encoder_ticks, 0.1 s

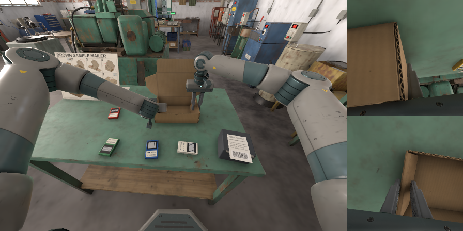R joints 93 26 -87 87 -88 94 -120, 661 -119 52, 0 0 -100, -2 100 0, 23. L joints 104 26 -123 119 32 -73 114, 704 111 25, 80 1 -60, -1 100 0, 9. Torso joints 553. Base. Head 1 43. Camera 138 2 483, 73 1 -69, 2 -100 0
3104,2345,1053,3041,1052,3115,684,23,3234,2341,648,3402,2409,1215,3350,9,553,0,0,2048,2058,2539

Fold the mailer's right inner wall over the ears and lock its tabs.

3099,2362,1064,3044,1059,3105,671,0,3223,2338,642,3404,2379,1197,3365,0,552,0,0,2048,2059,2539
